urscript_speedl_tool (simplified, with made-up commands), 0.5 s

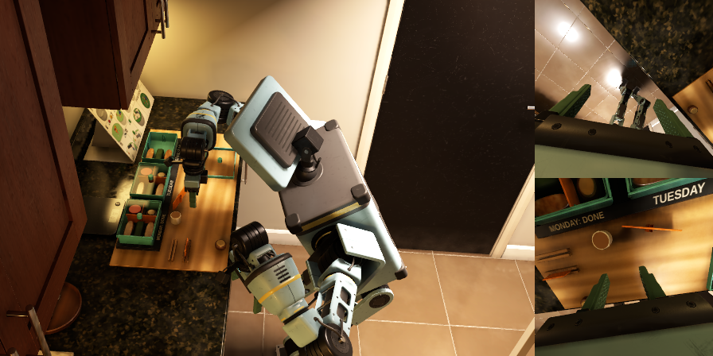R -166 1354 1367, -1 100 -5, 3 5 100, 52. L 17 1238 906, 0 100 0, -50 0 86, 110. Base. Camera 1446, 4 67 74, 100 -6 0

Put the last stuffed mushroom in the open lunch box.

right: speedl(in_tool([-0.148, -0.211, 0.028, -0.07, 0.00, 0.00]), a=5)
right: rq_move(140)
left: speedl(in_tool([0.000, 0.000, 0.000, 0.00, 0.00, 0.00]), a=5)
left: rq_move(0)
set_base([0.000, 0.000, 0.000])
